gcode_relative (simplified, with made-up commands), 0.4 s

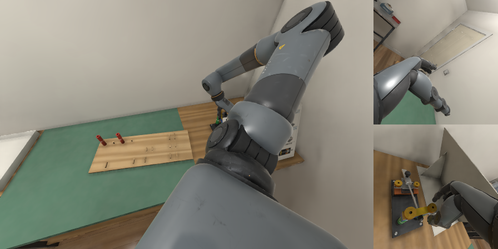R 191 -600 986, 0 0 -100, -100 -9 0, 23, tips 17 20 123, 26 75 125, 6 44 74, -13 41 67. L 486 279 1347, 74 -67 -2, -66 -74 11, 96, tips 17 13 122, 29 -106 123, 6 -107 125, -18 -107 121. Base. Head -57 48. Camera 94 -64 1479, 37 -56 -74, -83 -55 0

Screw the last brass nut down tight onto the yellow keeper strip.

T1 G91 G1 X-1.3 Y0.7 Z0.0 A0.0 B0.0 C0.0 S22.4
T1 M100 (index) -0.4 -1.0 -0.2
T2 G91 G1 X-0.4 Y0.3 Z0.5
